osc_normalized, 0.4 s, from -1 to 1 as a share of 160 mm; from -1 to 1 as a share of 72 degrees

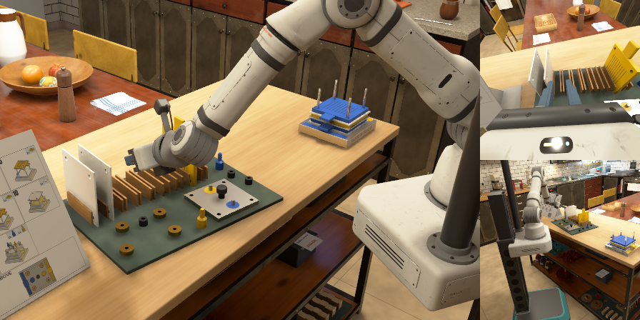R 386 613 177, 81 30 -51, 35 -94 -1, 24. Base. Camera -692 854 775, 80 -36 -48, -38 -92 5

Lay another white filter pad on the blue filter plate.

[0.031, 0.227, -0.290, -0.005, -0.008, 0.000, 0.57, 0.000, 0.000, 0.000]
